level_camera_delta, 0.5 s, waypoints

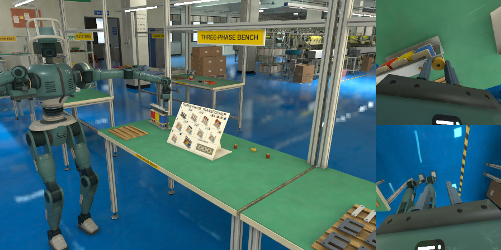R -837 382 1427, 0 100 -1, -64 0 -77, 39. L -162 539 2115, 0 100 0, -4 0 -100, 30. Base. Camera 1506, 0 30 95, 100 0 0

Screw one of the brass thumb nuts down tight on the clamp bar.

R500500500 L500500499500499500512
